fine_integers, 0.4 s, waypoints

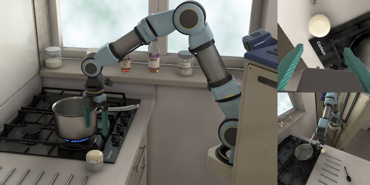R 499 -501 141, 0 0 -100, 24 -97 0, 80. Camera 1113 656 854, -52 -75 -40, -82 57 0
49943,-50126,14135,-31165,-3860,60,8000

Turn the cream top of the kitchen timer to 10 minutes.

51983,-48389,8201,-31351,-2780,-3,8000
